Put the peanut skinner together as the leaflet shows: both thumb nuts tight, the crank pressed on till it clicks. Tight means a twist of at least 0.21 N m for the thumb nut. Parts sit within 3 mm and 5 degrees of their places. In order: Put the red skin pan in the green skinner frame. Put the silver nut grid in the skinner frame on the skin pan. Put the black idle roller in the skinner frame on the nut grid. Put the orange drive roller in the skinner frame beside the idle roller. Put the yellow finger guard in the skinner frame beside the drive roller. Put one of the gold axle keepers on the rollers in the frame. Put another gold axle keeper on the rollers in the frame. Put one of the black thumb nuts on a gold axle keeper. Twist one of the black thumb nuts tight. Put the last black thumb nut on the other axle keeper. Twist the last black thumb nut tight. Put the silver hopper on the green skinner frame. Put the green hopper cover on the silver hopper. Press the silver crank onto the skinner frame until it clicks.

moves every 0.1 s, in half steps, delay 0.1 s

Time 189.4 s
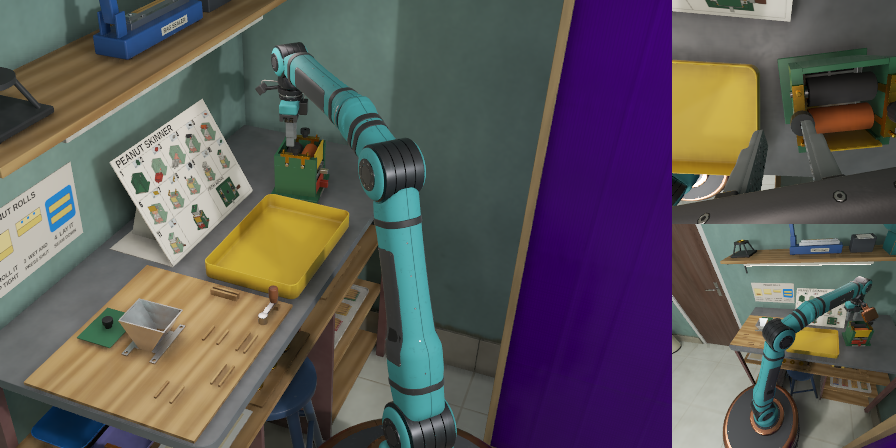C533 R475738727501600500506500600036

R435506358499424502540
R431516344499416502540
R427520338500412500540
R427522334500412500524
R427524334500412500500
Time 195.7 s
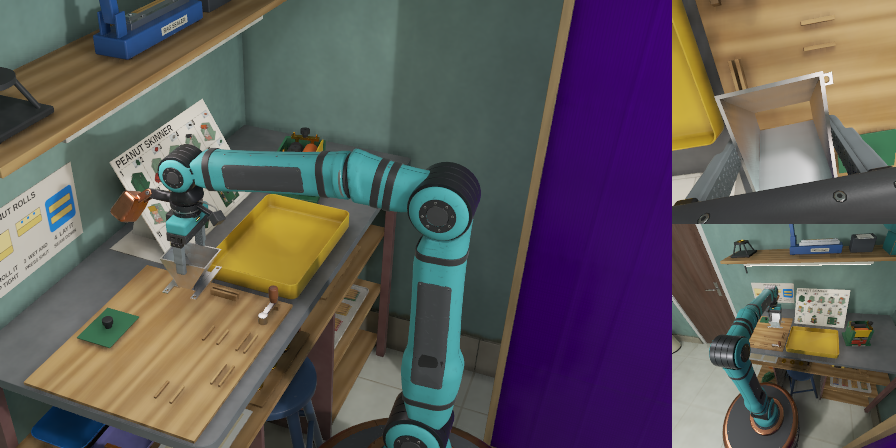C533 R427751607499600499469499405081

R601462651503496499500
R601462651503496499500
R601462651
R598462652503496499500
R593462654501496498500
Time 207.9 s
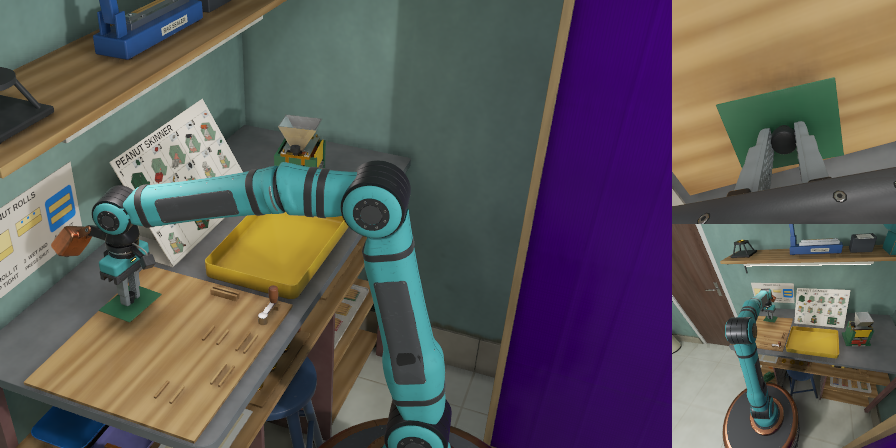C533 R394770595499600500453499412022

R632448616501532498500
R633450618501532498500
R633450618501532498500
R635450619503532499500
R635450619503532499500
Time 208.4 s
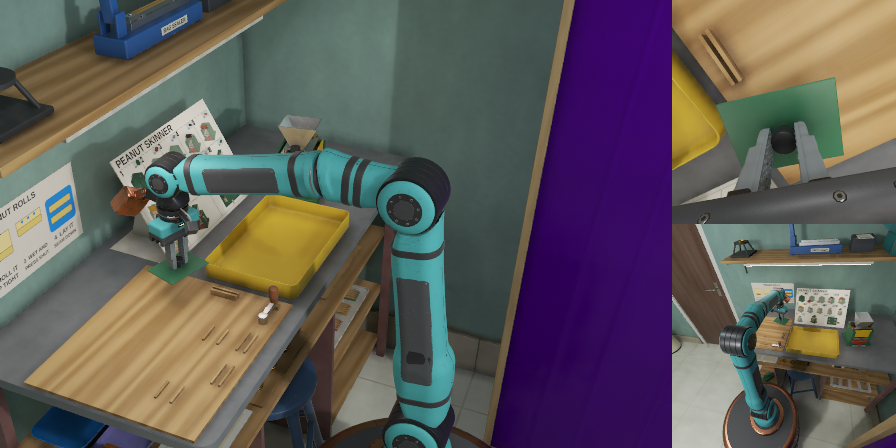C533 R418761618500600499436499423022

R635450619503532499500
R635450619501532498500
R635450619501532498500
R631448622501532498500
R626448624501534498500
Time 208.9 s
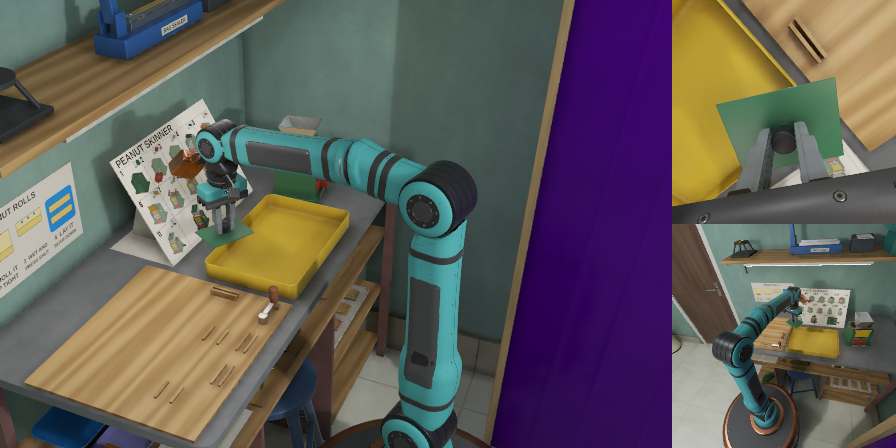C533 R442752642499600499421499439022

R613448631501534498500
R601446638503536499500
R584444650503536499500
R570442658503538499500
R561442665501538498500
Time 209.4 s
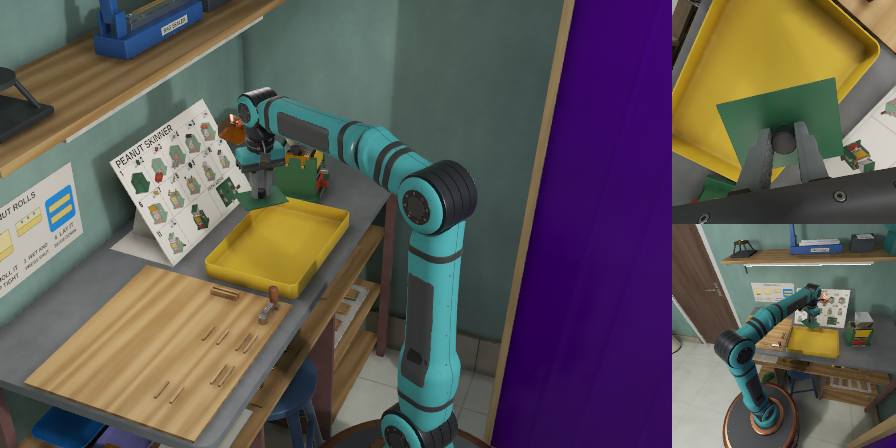C533 R461743668499600500409499459022

R552442669501538498500
R549442670501538498500
R548442672501538498500
R548440672501538498500
R546440671501540498500
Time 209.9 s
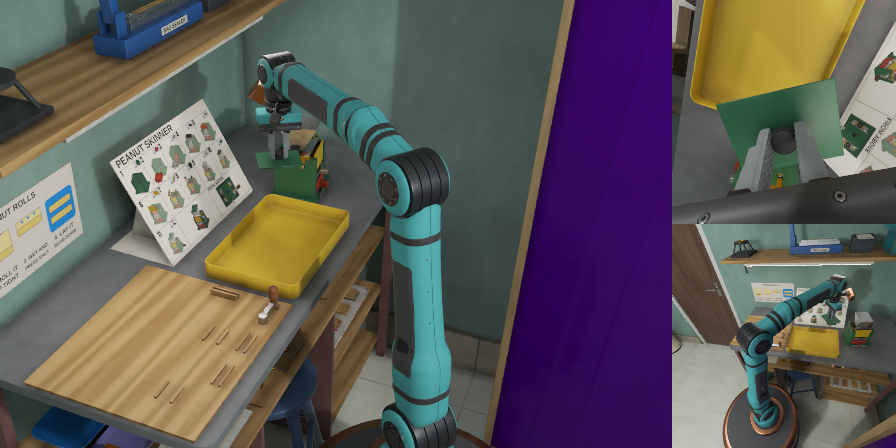C533 R471731703499600499401499485022

R546442671501540498500
R544444670503540499500
R544450661503536499500
R540458648501534498500
R535478623500528500500
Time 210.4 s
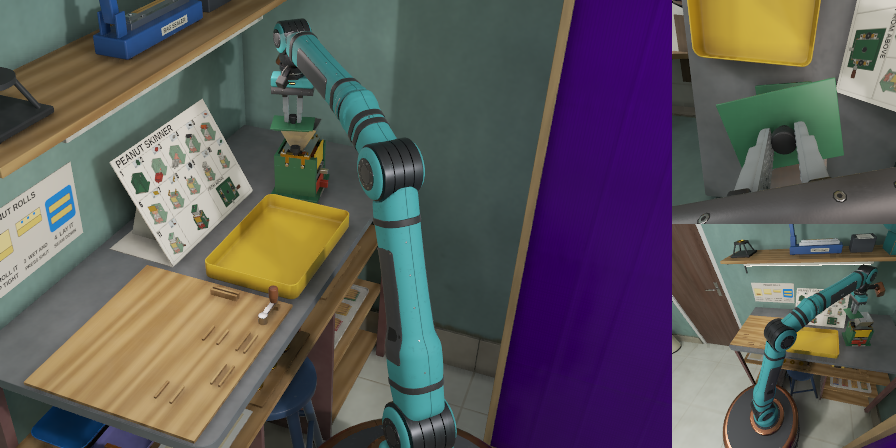C533 R478721734500600500401500510022

R526498596500522500500
R518520563
R512534535500508500500
R505536516
R504530506
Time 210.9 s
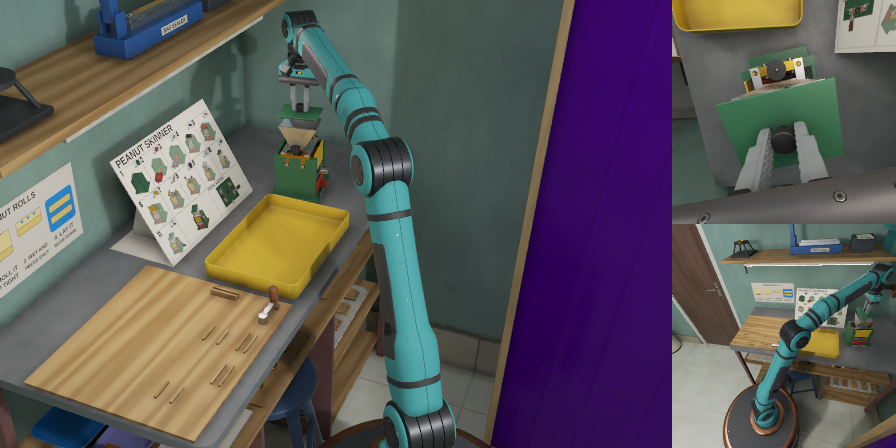C533 R481723747500600500402500520022

R502518501
hold
hold
hold
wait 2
R501500498
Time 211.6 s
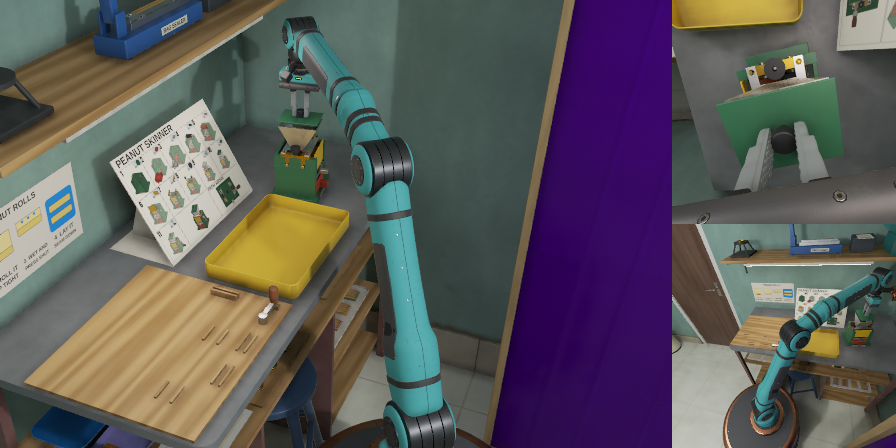C533 R481727748500600500402500520022

R501508498500502500500
R502514496
R502516496
R502514496
hold
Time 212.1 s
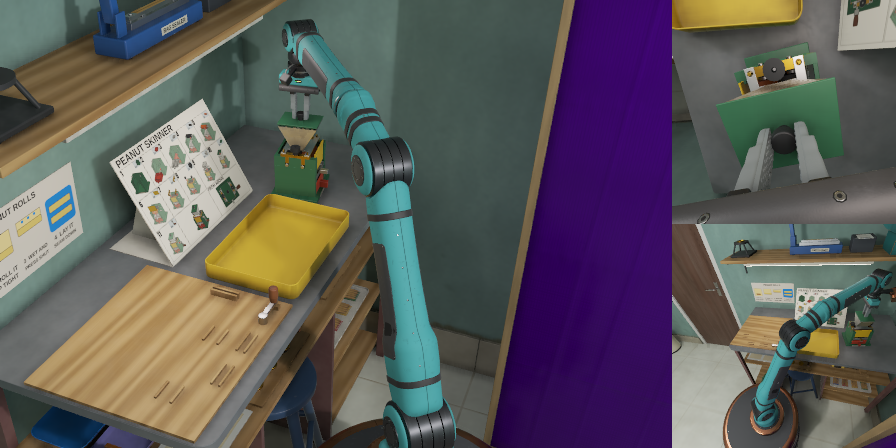C533 R481729748500600499402500521022

hold
hold
hold
R501498498500500500516
hold
hold
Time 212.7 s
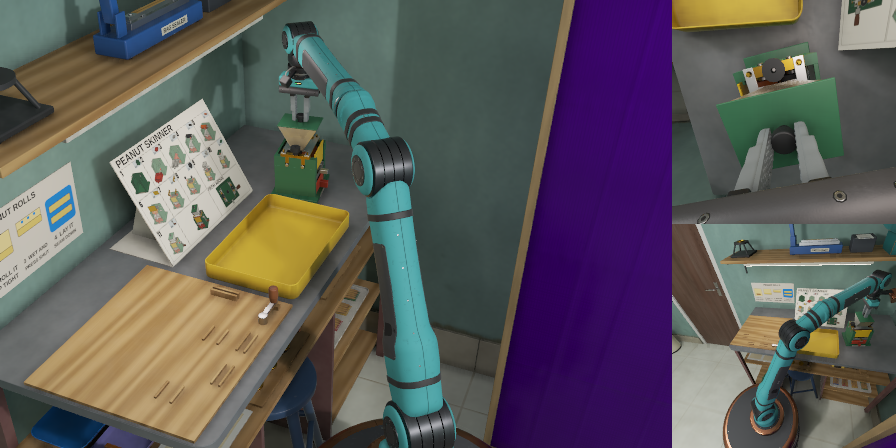C533 R481730748500600500402500521024

hold
R504492497
R504484497
R502474492
R501466485503498499500
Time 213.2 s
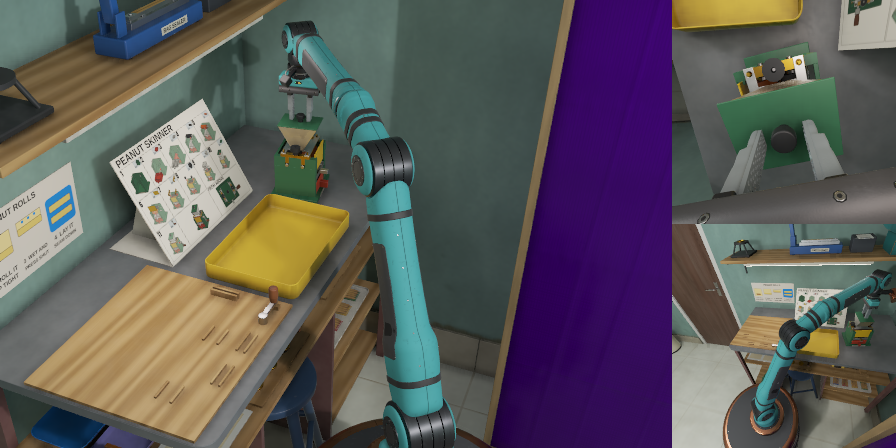C533 R481730748500600500402500521038

R497468465506498501500
R494476441511496501500
R491492411517496502500
R489508380524494501500
R485524356529494501500
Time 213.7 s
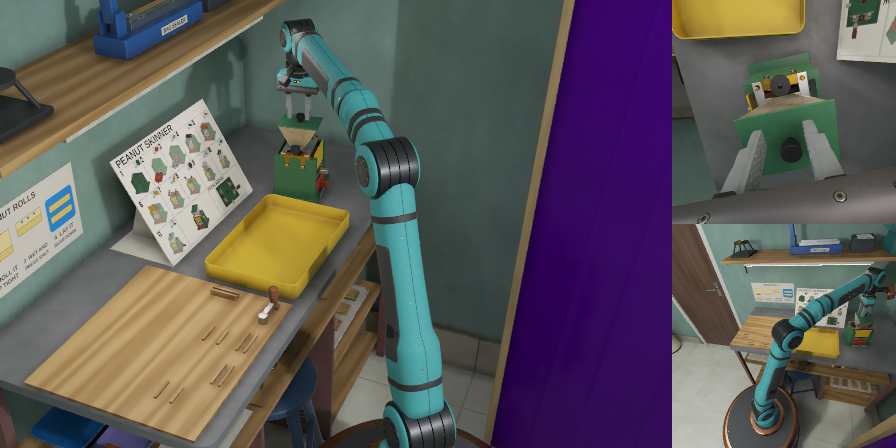C533 R480726739500600505402499519038

R484534340531492500500
R482538332533492501506
R482542327534490499500
R482542327534490499500
R482542326532490498500
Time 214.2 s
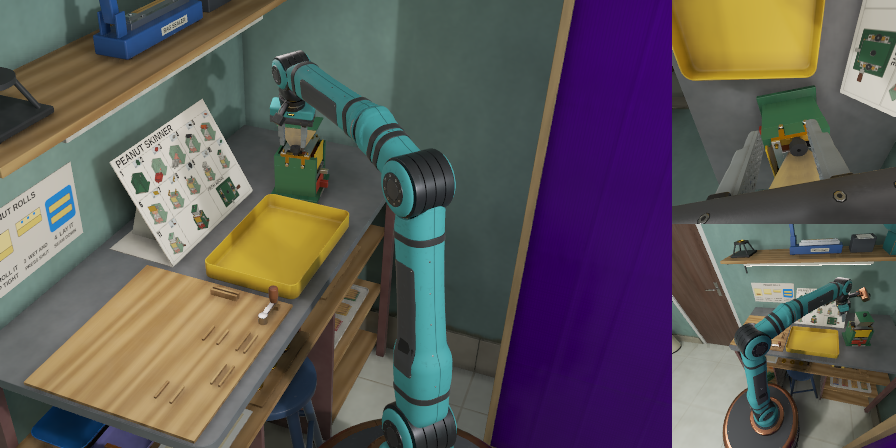C533 R477733709499597526401495514044

R482542326531492500500
R482542326531492500500
R481542325532492498500
R481542325532492498500
R482542327532492498500
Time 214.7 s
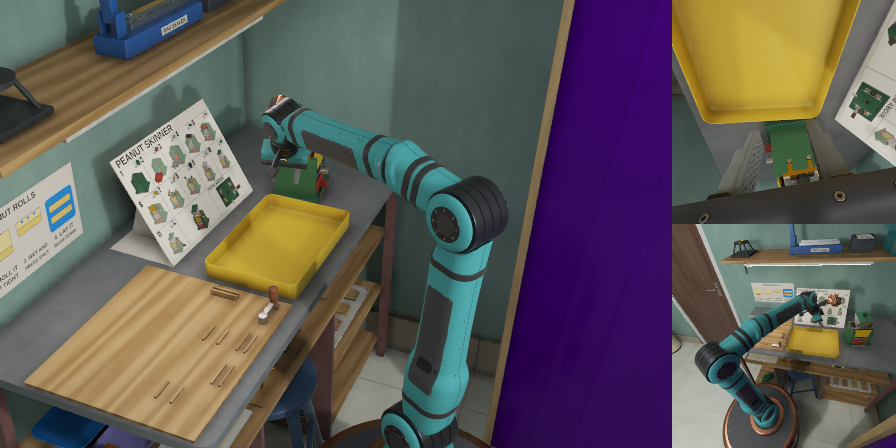C533 R473742673498588548400494506044

R482542330532492498500
R482540334530492497500
R483538342529492496500
R482534348526492497500
R482532357526494497500
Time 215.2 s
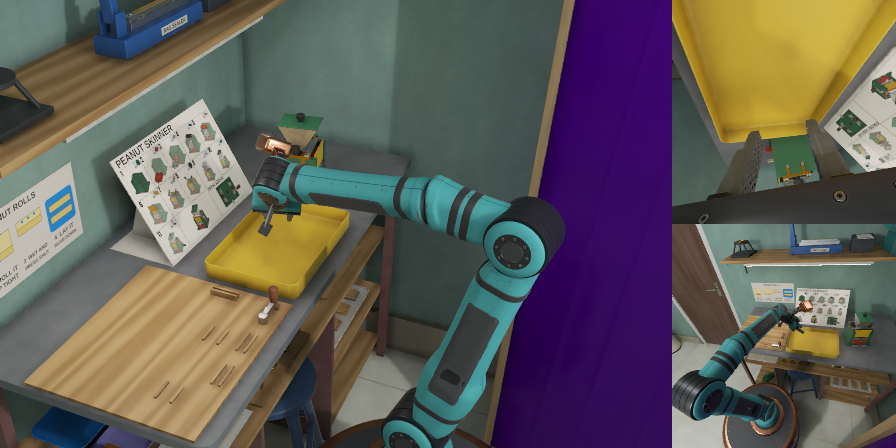C533 R471749645496577564400495501044

R484530362524494496500
R484530367524496496500
R485530369522496496500
R484528371524496496500
R484530371522496496500
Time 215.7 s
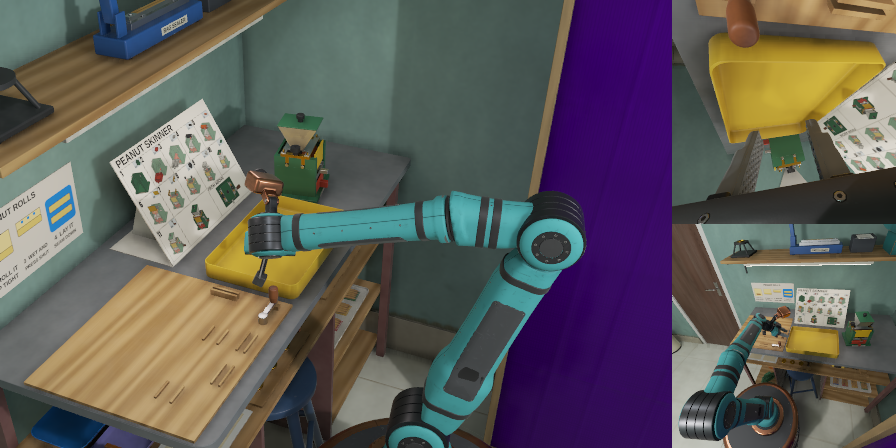C533 R468756617495564577400497496044

R484532371522496496500
R484530380520496496500
R486530399518498496500
R490526426513500497500
R494522454
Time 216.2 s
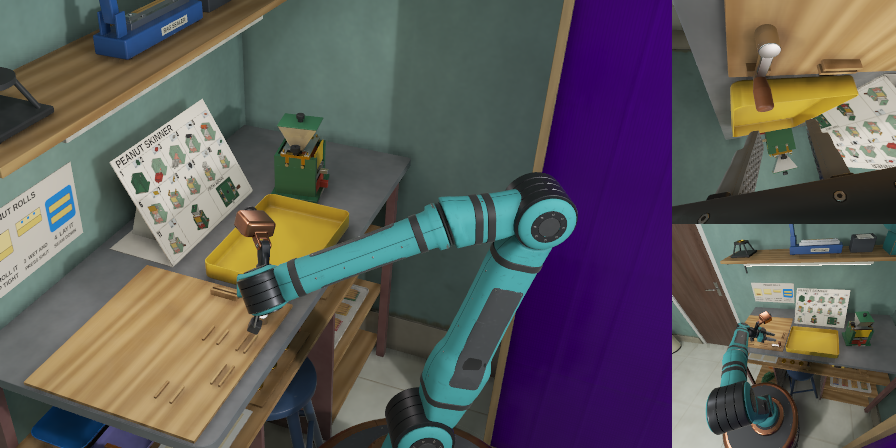C533 R466762596494552585400499493044

R496516476
R499512488501500498500
hold
hold
hold
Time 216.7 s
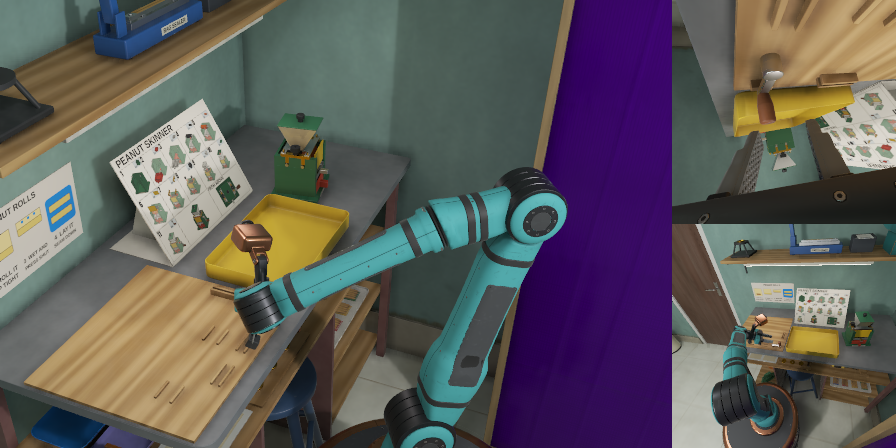C533 R466764593494551586400500493044

hold
hold
hold
R498500499
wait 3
R501500498
R501508498
R501520498
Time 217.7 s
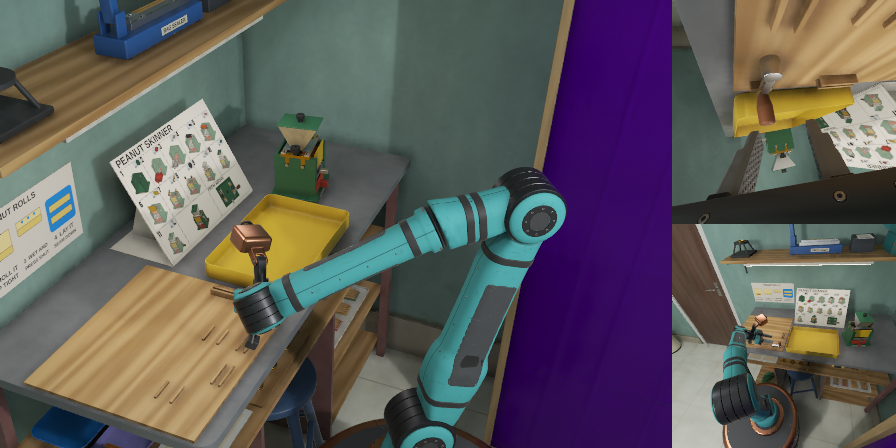C533 R466765593494551586400500493044

R499536497
R499552497
R501562498
R501566498
R501556498
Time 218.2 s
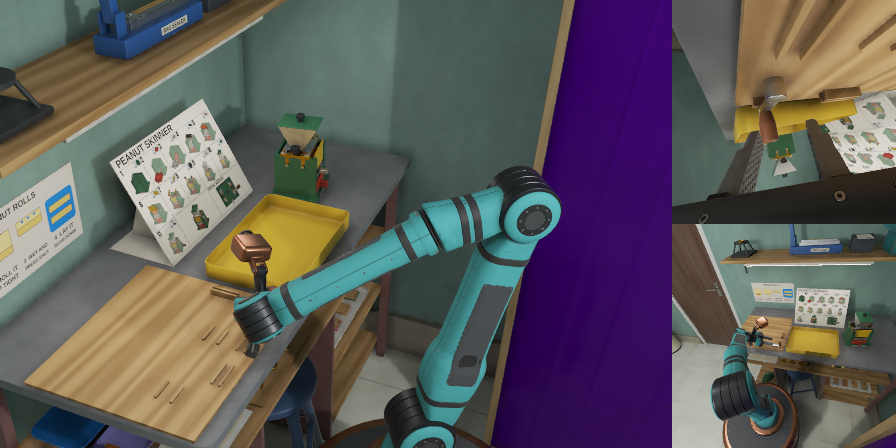C533 R466771593494551586400500493044

R501542498
R501526498
hold
hold
hold
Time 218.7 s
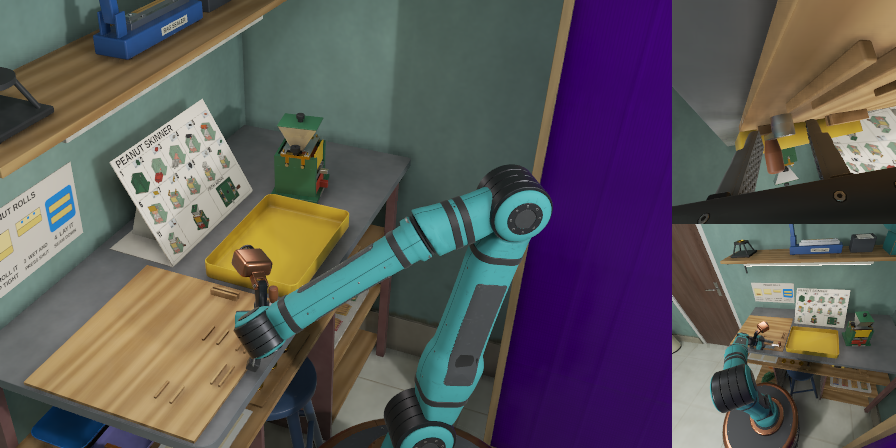C533 R466780593494551586400500493044

hold
R501498498500502500460
R501498498500502500460
R501498498500500500466
R501498498500500500500
R501494498
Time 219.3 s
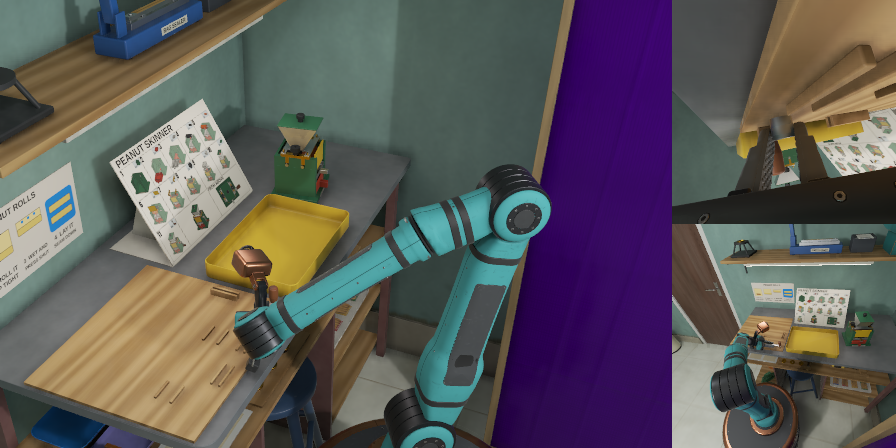C533 R466780593495551586400500494021

R501476498
R500452500
R505424512497500501500
R511406528494500504500
R523412556487498504500
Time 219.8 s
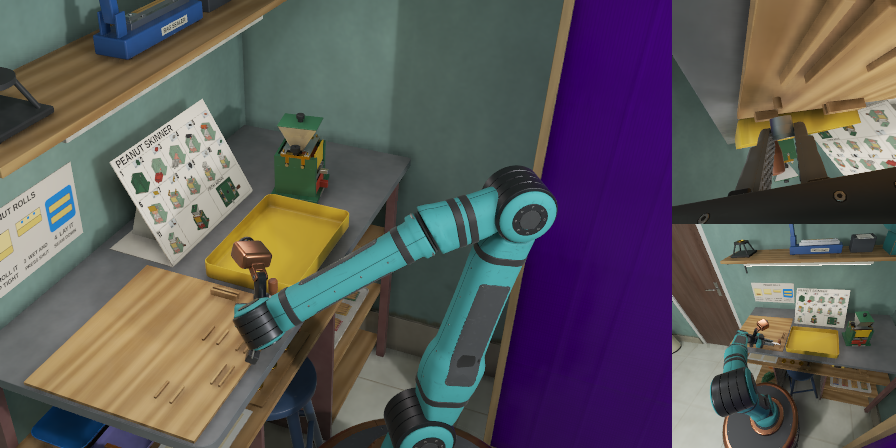C533 R466773594495552585400500494021

R533428581481498506500
R540452598480496508500
R543470602479496510500
R541480601479496510500
R540486598479498510500
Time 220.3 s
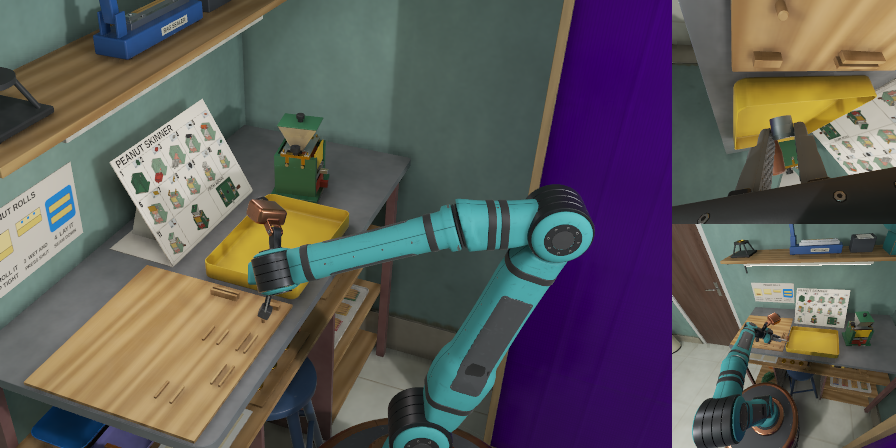C533 R472762610491563577400495492021

R538488598478498509500
R538488598479498510500
R538488598479498510500
R538490598480498508500
R536490597480498508500
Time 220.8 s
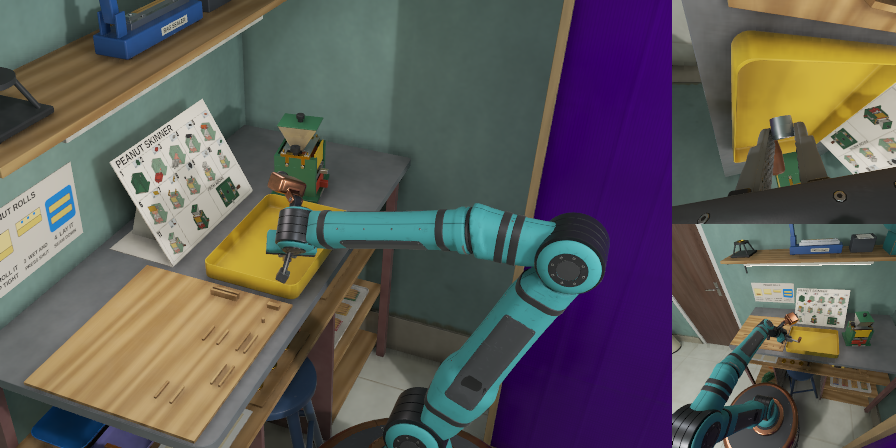C533 R478760629486574566401489492021

R536490597479498507500
R539490600479498507500
R539488605478498509500
R542488608478498509500
R544488614475498510500
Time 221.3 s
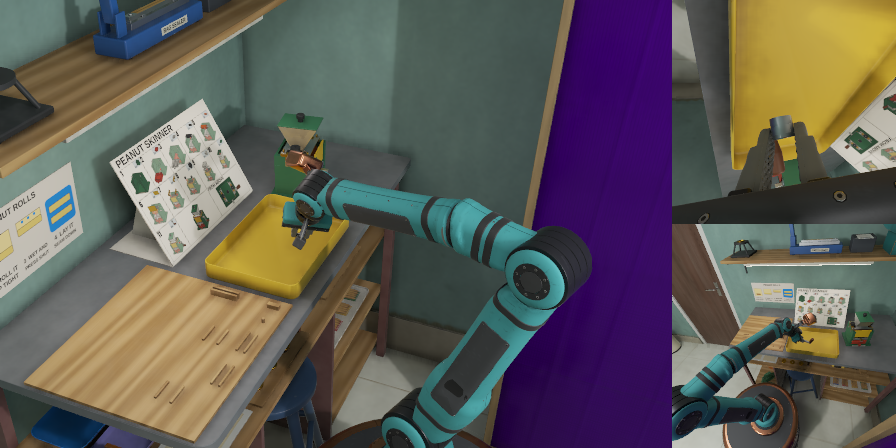C533 R485759648481582554402483493021

R546488622473498509500
R551486631470498510500
R555484644468498511500
R560482653465498512500
R562480661465498512500
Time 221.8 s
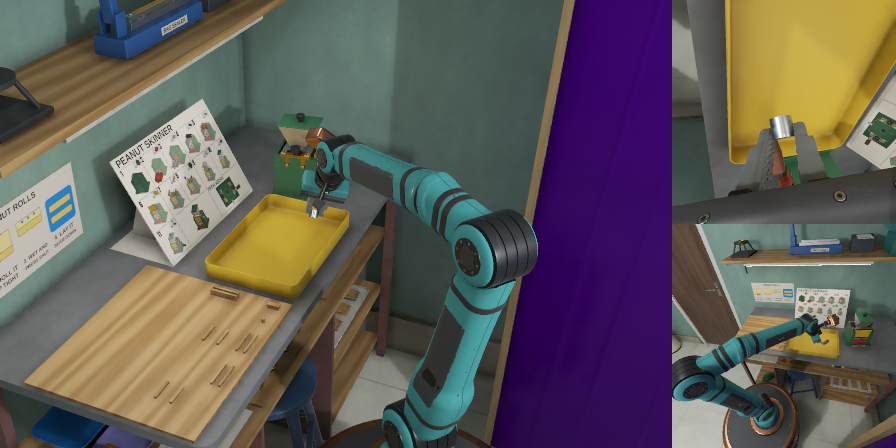C533 R494757672476590536403476495021

R566480663462496512500
R566478663462496512500
R566480663462496512500
R566478663462496512500
R566478663462496512500
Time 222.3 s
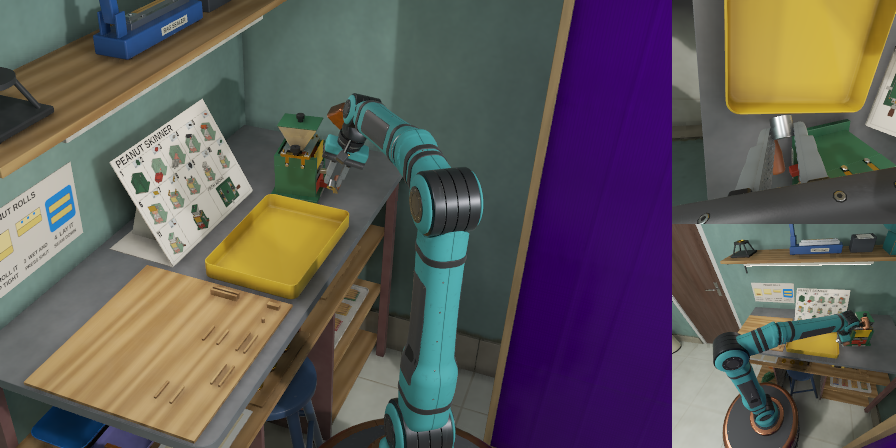C533 R505753703468594512405468500021

R566478663462496512500
R564478662462498512500
R558482661462498512500
R545486655462498512500
R524496649465496512500
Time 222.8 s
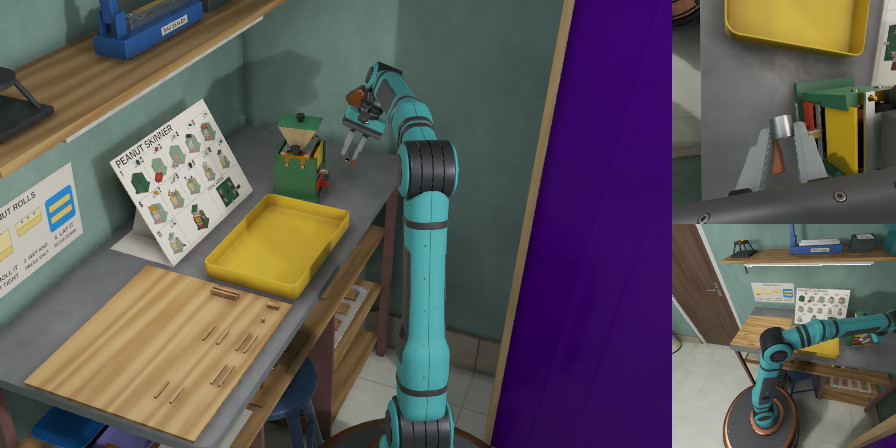C533 R516749735461591488408462507021

R500506639469496509500
R470516631471498508500
R451524621474498507500
R435530611476498508500
R428532598479498507500
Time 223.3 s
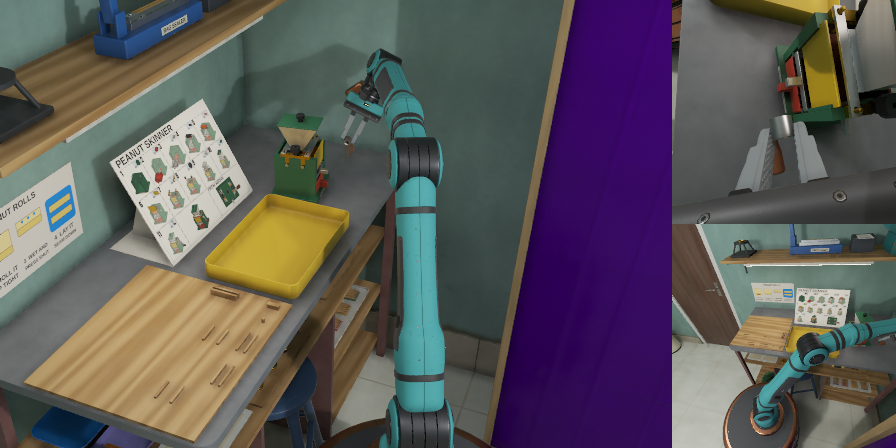C533 R513751761457585469410459514021

R424530576483498507500
R421528554487500504500
R422524535488500505500
R428522524489500504500
R442518518
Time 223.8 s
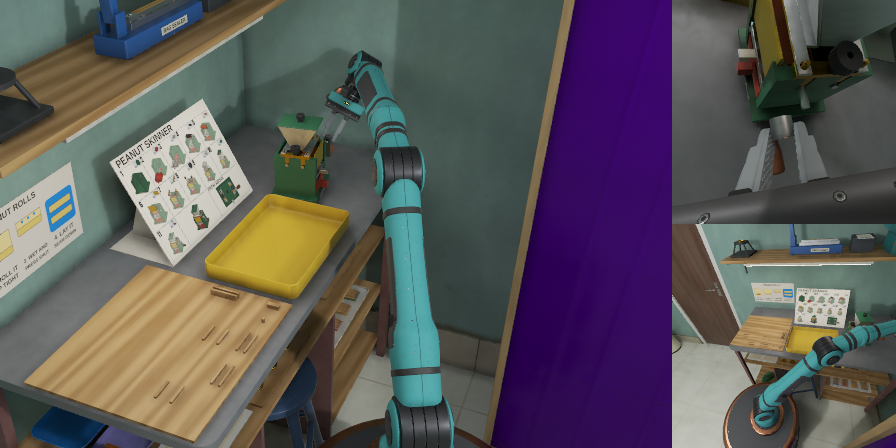C533 R499757773455580460411458517021

R459512511495500502500
R476504504
hold
hold
hold
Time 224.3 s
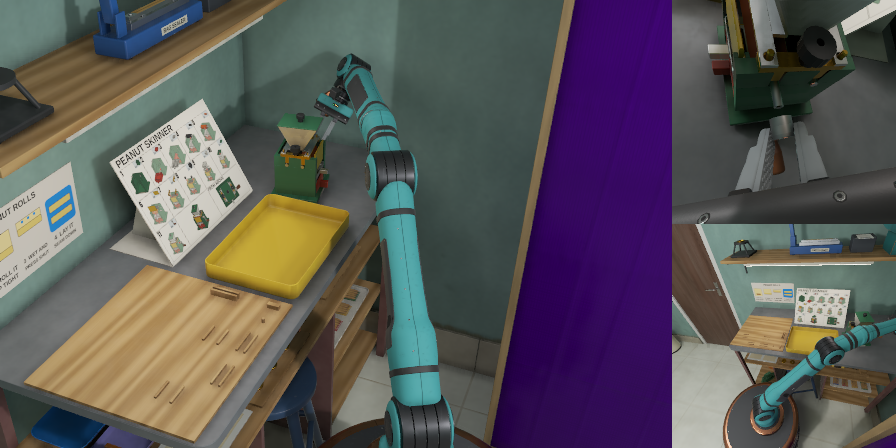C533 R492760775454578457411458519021

hold
hold
hold
R504496497
hold
R504494497
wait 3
R502498496
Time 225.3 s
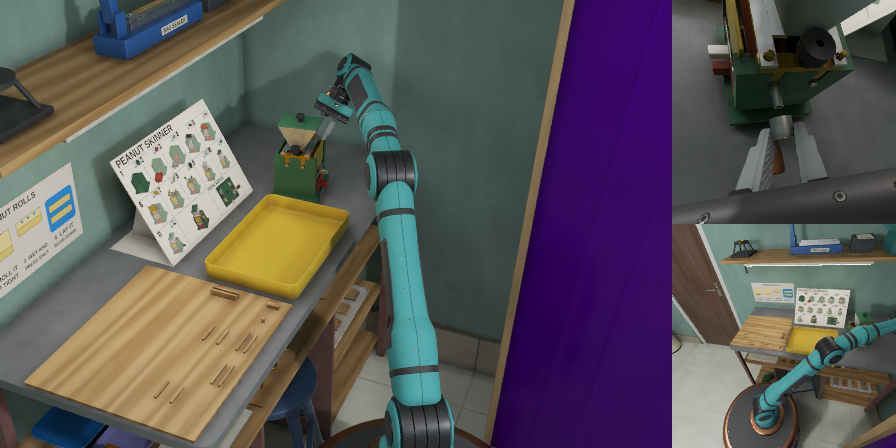C533 R492760775454578457411458519021

R502498492
R499498484
R496496478
R495496475
R496498476
R499496484500502500500
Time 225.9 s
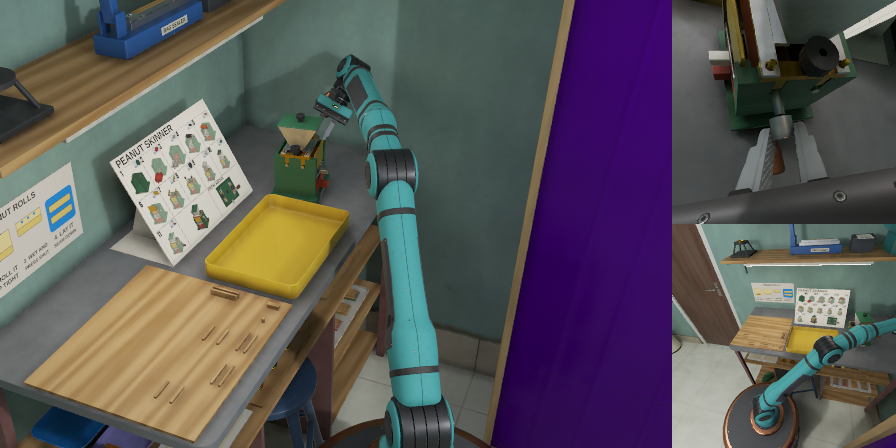C533 R491760773454578457411458519021

hold
hold
hold
hold
R501498494
R500496491
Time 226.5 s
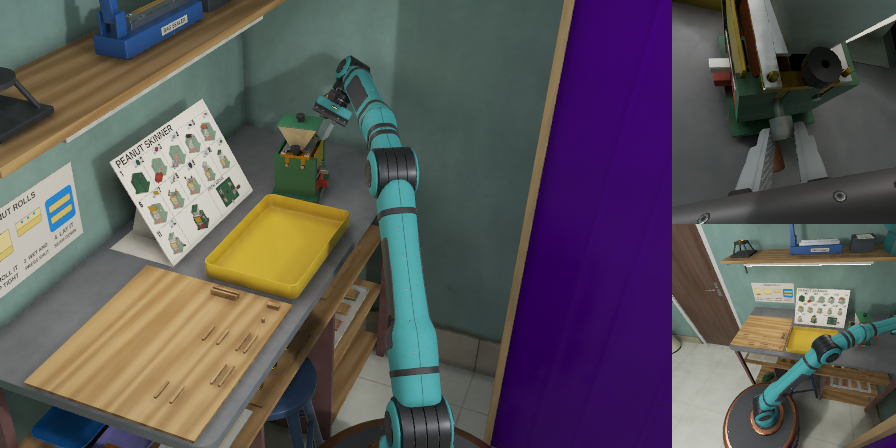C533 R491760771454578457411458520021

R498496486
R496498480
R496498480
R497498483
hold
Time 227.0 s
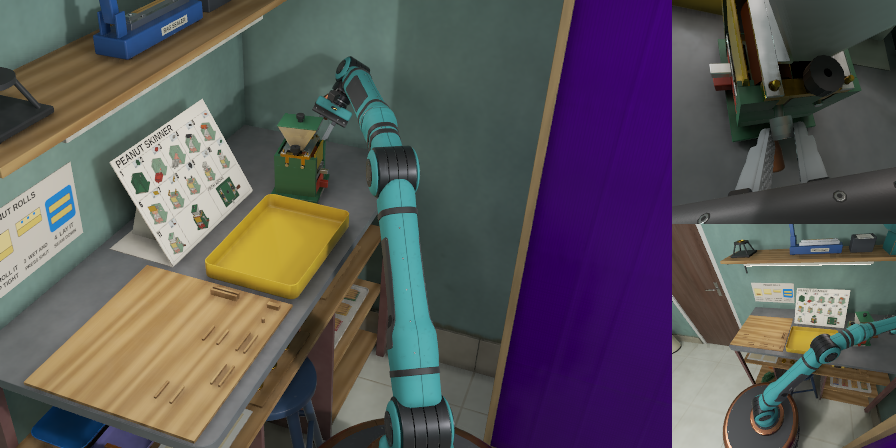C533 R491760769454578457411458520021

R500498491
R501498494
R503498499
R503498504
R503498508
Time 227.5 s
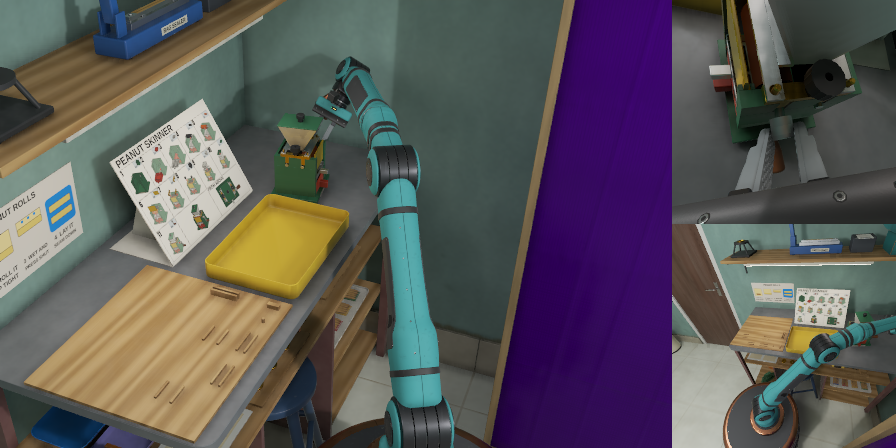C533 R491760769454578458411458520021

R503498508
R504498506500500500500
hold
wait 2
R504498502
R502498501
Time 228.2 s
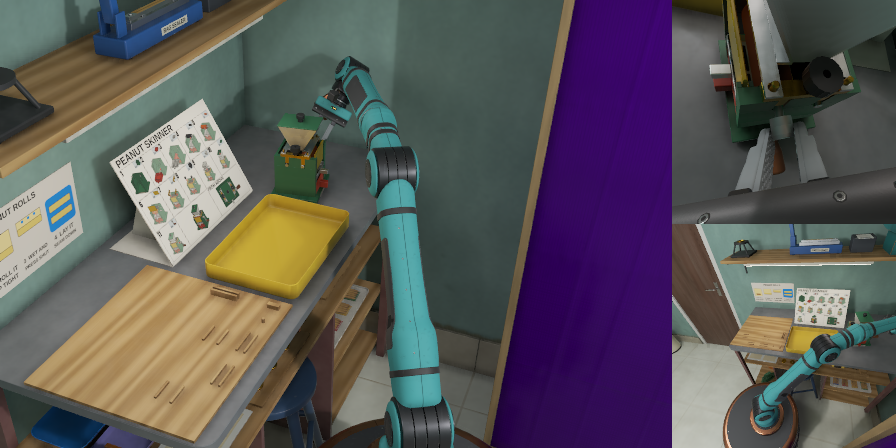C533 R491760769454578457411458519021

R503498499
R502498496502500501517
hold
hold
hold
R502494496
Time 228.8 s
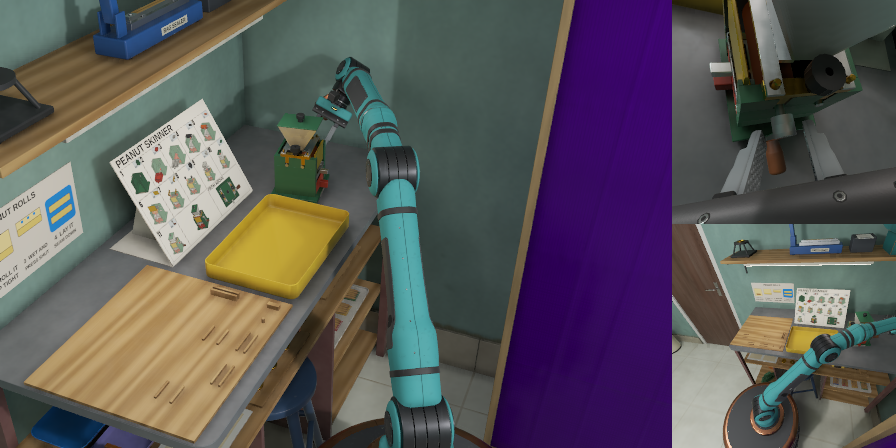C533 R491760769454578457411458519038

R506486501
R512476504
R528458503504502497500
R546442498508502497500
R572432482516504495500
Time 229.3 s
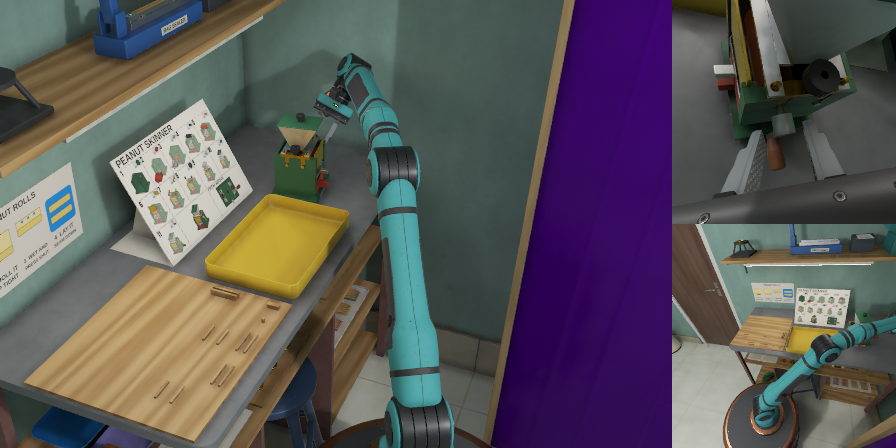C533 R493757770454578458411458519038

R595426467525504495532
R609426452530506493500
R616426447533506492500
R617428445533508492500
R611432448533506492500
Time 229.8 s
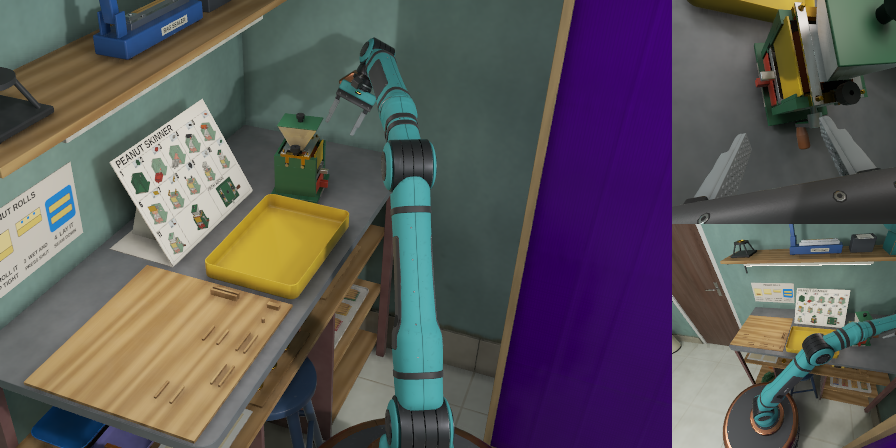C533 R511743764456585473410458515070

R591444456526506493500
R568458467521504495500
R541476480
hold
hold
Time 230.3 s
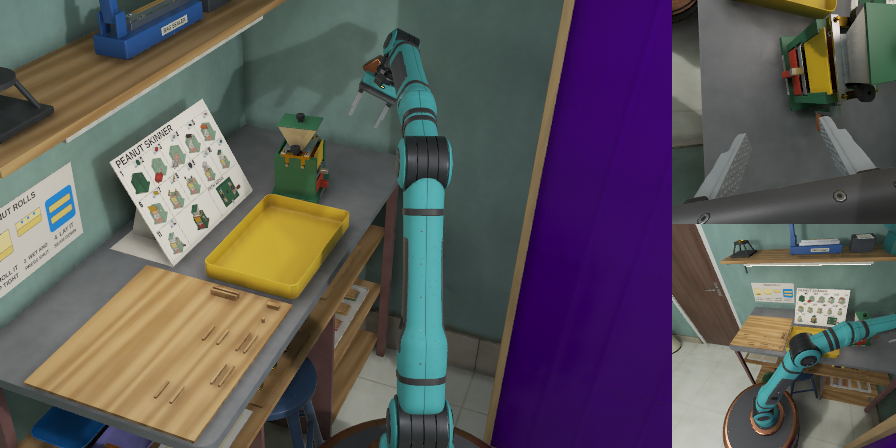C533 R526735758458590487410459512070

R502494496
hold
hold
hold
hold
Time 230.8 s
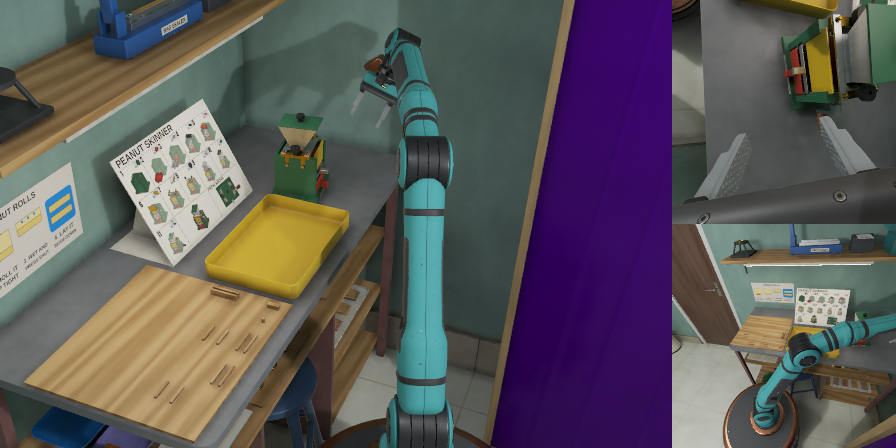C533 R526734758458590488410459512070

hold
R499498497
hold
hold
hold
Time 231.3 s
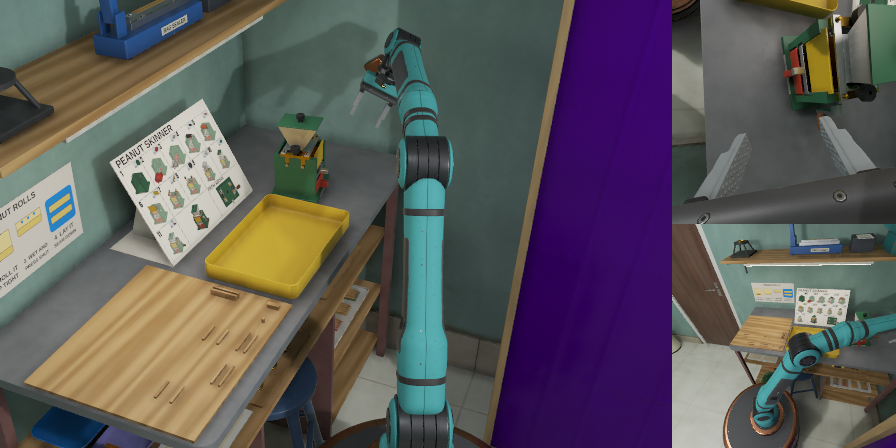C533 R526734758458590488410459512070

done
